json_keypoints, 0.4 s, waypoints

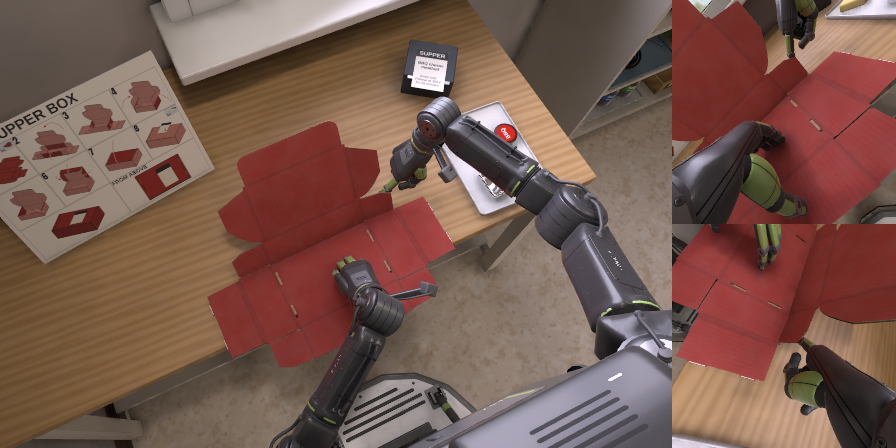R 555 -243 824, -11 -44 -89, 21 86 -46, 0, tips 29 83 80, 27 144 97, 6 40 64, -10 38 59, -13 28 93. L 389 -17 800, -5 2 -100, -99 11 5, 88, tips 15 5 124, 21 -98 125, 4 -98 125, -13 -99 121, -28 -99 105. Base. Camera 148 166 1885, 34 -17 -92, -42 -91 1
{"right": {"points": [568.3, -189.6, 931.1, 552.5, -251.4, 829.0, 556.7, -234.1, 819.8], "thumb": [28.8, 83.4, 80.2], "index": [26.6, 143.7, 96.9], "middle": [5.5, 40.3, 63.9], "ring": [-9.8, 37.9, 58.8], "little": [-13.1, 28.5, 92.6]}, "left": {"points": [394.9, -18.9, 919.6, 335.0, -10.9, 802.8, 442.1, -22.7, 796.9], "thumb": [14.8, 4.8, 124.0], "index": [21.3, -98.0, 125.2], "middle": [4.1, -98.1, 125.0], "ring": [-12.9, -98.8, 121.2], "little": [-28.2, -99.2, 105.1]}, "base": [0.0, 0.0, 0.000]}

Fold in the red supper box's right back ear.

{"right": {"points": [520.2, -183.6, 946.3, 497.7, -248.6, 847.4, 503.3, -232.2, 837.4], "thumb": [28.9, 83.4, 80.3], "index": [28.7, 148.6, 90.4], "middle": [5.5, 39.4, 64.8], "little": [-11.9, 28.4, 92.4]}, "left": {"points": [399.4, -18.9, 905.6, 330.5, -9.7, 792.3, 443.4, -23.2, 780.2], "thumb": [14.7, 5.5, 124.0], "index": [21.5, -98.5, 126.0], "middle": [5.5, -112.6, 125.5], "ring": [-12.9, -99.0, 121.2], "little": [-28.2, -99.2, 105.5]}, "base": [0.0, 0.1, 0.001]}
